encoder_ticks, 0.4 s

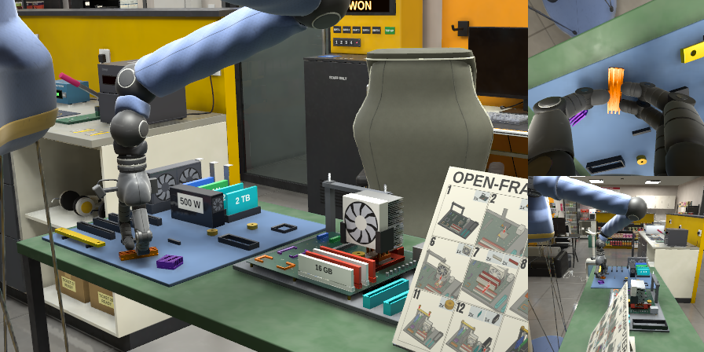R joints 76 32 -116 121 -67 -27 135, 495 -115 24, 0 0 -100, 76 65 0, 14, tips 0 -21 159, 15 16 160, -15 16 160. Torso joints 920. Base. Camera -961 -948 577, 91 34 -24, 34 -94 -4
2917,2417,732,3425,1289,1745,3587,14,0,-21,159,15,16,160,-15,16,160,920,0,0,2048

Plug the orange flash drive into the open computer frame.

2931,2419,739,3441,1274,1756,3603,0,0,-9,152,15,7,156,-15,7,156,919,0,0,2048
